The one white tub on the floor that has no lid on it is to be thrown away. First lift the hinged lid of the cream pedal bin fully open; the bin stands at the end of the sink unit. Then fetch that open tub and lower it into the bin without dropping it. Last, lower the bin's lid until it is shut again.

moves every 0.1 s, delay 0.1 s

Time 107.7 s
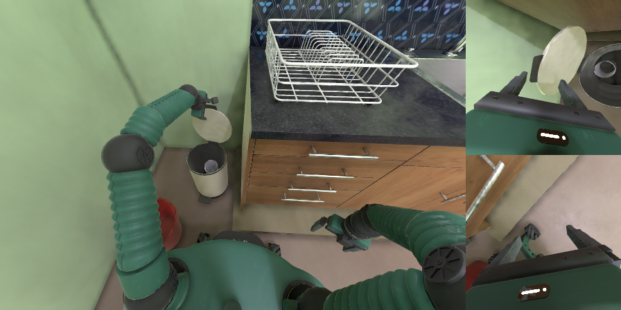C552 R595671279500600500582500443110e558543244 L466625423506573568481568429079e447565300 E508552

L501504504
L502509509
L503512511
L504511511
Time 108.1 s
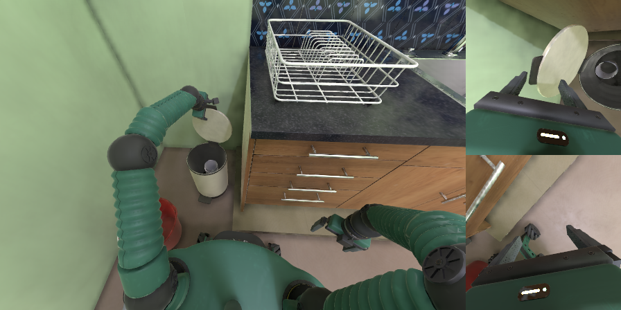C552 R595671279500600500582500443110e558543244 L467628426506573568481568429079e447567302 E508552

L503511511
L502510508501500499500
L499505497
L496501484502500500497
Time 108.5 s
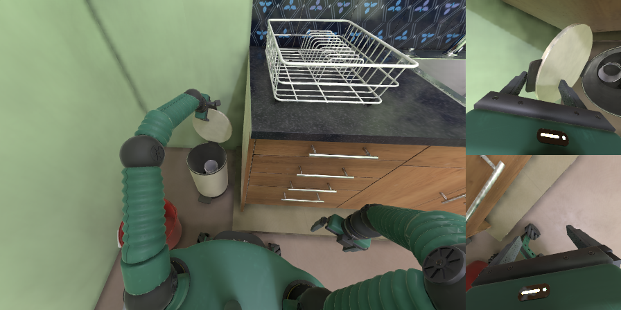C552 R595671279500600500582500443110e558543244 L468634429506573568482568429079e448573307 E508552

L494501477
L493505474501499500492
L493507472
L492510470500499500496
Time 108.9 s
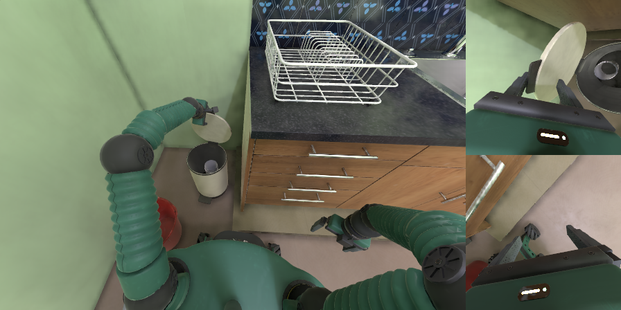C552 R595672279500600500582500443110e558543245 L466634420506570571482571432068e447564300 E508552

L491509466501499501500
L490508462501499501500
L490508459501499500500
L489511457501499500504
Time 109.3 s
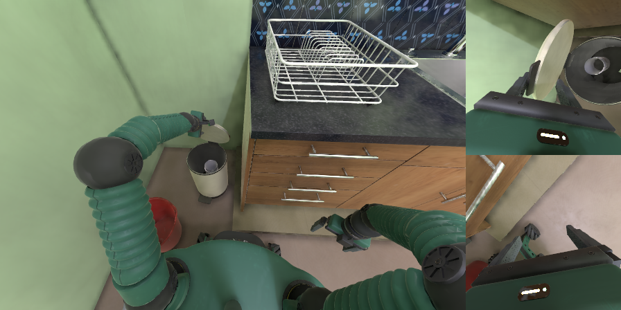C552 R595671279500600500582500443110e558543244 L462638405504568573482572433064e449555288 E508552

L489517456502499501500
L490524456502499501500
L491530459501499501500
L491536464501499501500
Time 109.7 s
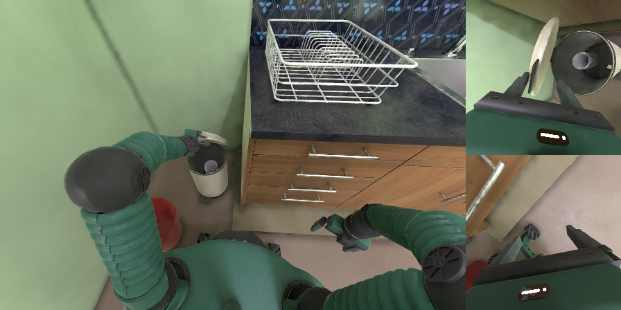C552 R595671279500600500582500443110e558543244 L457647386503566575483575436068e458549278 E508552

L492538471501498501500
L493538476501498501500
L494535481501499501500
L495531485501499501500
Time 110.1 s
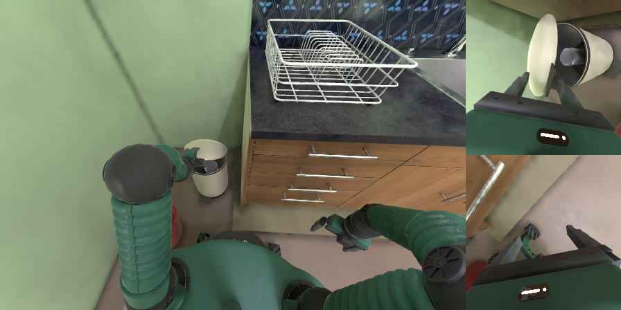C552 R595671279500600500582500443110e558543244 L454663374501564577484576437068e466552282 E508552

L497527488501499500500
L498524491501500500500
L498521493501500500500
L499517495501500500500
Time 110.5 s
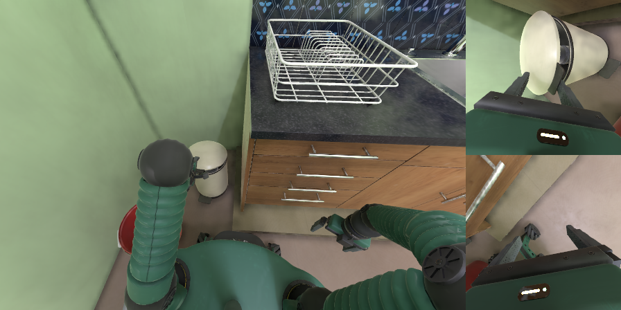C552 R595671279500600500582500443110e558543244 L452675370500563578484577438068e471560292 E508552

L500514496
L500513497501500500500
L499511498
L499510499
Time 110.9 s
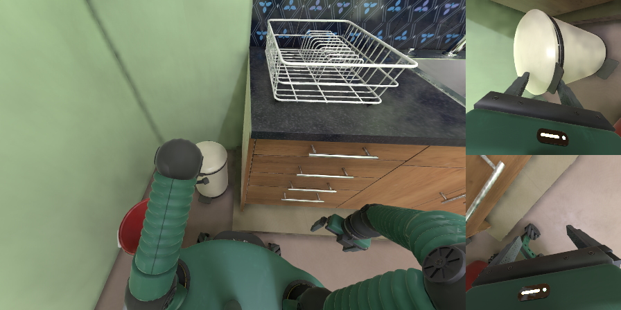C552 R595671279500600500582500443110e558543244 L452682368500562579484578439068e474566298 E508552

L499510499
L500509499
L500505499
hold
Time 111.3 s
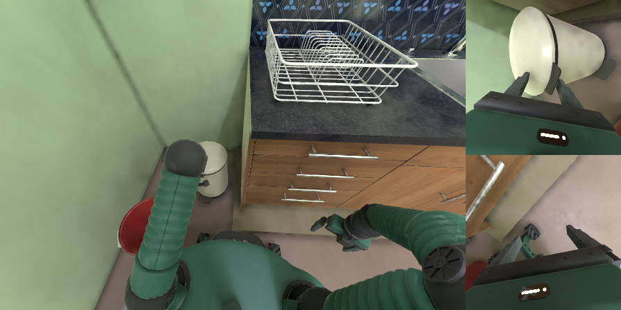C552 R595671279500600500582500443110e558543244 L452687368500562579484578439068e475571302 E508552

L500499500
hold
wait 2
L498492491
L496484483499499500509
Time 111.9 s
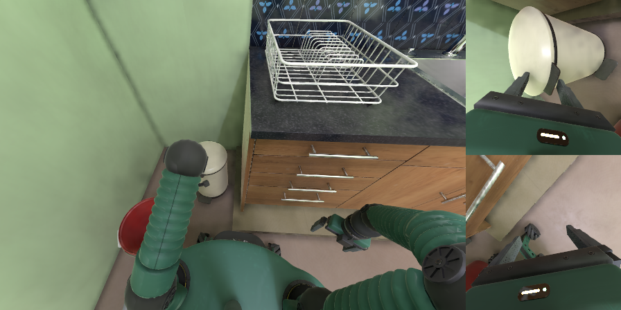C552 R595672279500600500582500443110e558543244 L452687368500562579484578439068e475571302 E508552

L497478482493498499500
L499476484487497498512
L501475485484496497500
L502477486483496496509
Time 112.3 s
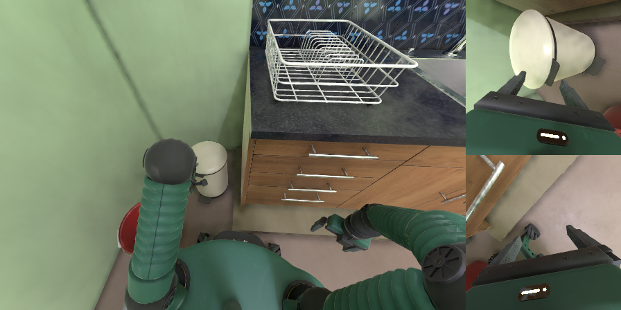C552 R595672279500600500582500443110e558543244 L451679361499569572487572432087e471559291 E508552

L502480489485497497500
L501484492488497498500
L501486493489497499500
L500486494490498499509
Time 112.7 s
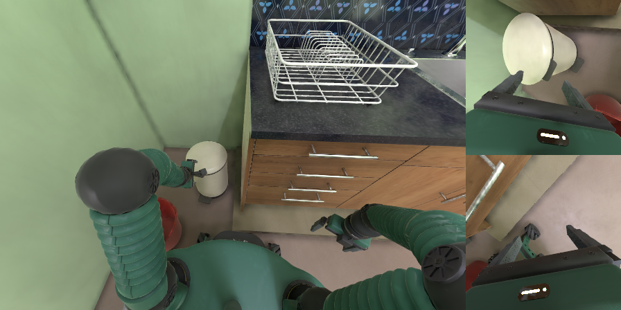C552 R595672279500600500582500443110e558543245 L452671356499583556494556417096e460549276 E508552

L499484493490498498500
L500483493489497498500
L502483492489497498505
L504485492490498497500
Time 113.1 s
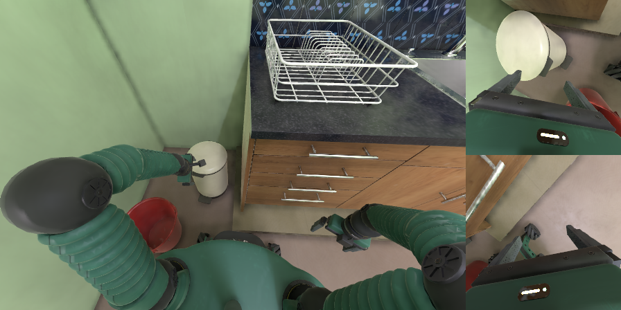C552 R595671279500600500582500443110e558543245 L452665353498590543498543410105e447546271 E508552

L503488493491499497500
L502493496
L501497499
hold
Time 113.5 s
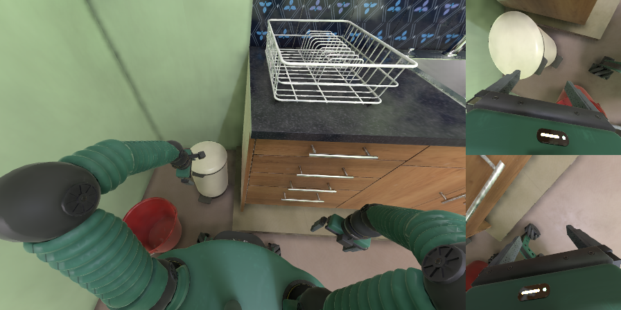C552 R595671279500600500582500443110e558543244 L453660350500595531501531405110e445546269 E508552

hold
hold
hold
hold
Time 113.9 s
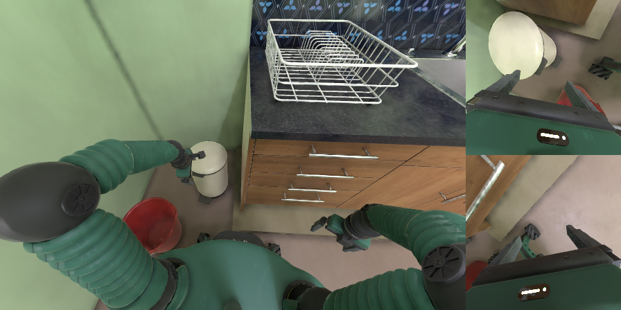C552 R595671279500600500582500443110e558543244 L453660350500595531501531405110e445546269 E508552

hold
hold
hold
hold
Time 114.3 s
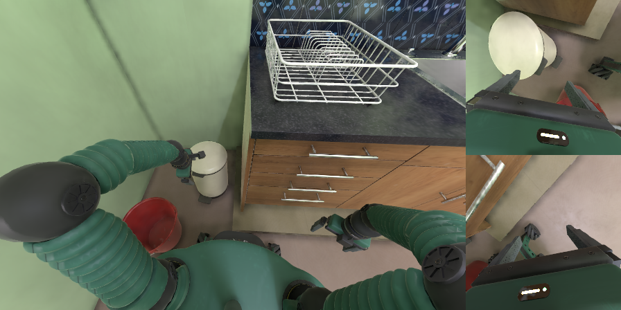C552 R595671279500600500582500443110e558543244 L453660350500595531501531405110e445546269 E508552

done
